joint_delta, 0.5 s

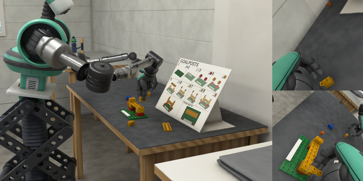R joints 70 39 -63 92 97 -76 -57, 491 -70 107, 1 0 -100, -18 98 0, 10, tips 15 34 124, 23 59 125, 6 59 125, -10 41 57, -22 41 52. L joints 38 46 -18 82 54 -64 -9, 605 370 49, -1 1 -100, -97 25 2, 22, tips 15 -28 124, 24 -65 125, 6 -65 126, -10 -41 66, -22 -39 59. Torso joints 208. Base. Camera 227 -1587 499, 15 96 -23, 99 -15 0

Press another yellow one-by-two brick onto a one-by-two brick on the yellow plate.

R483477487495486513487490t502521491i498488495m500490495r500501499l500501500 L499499500498500502499499t500500500i500500500m500500500r500500500l500500500
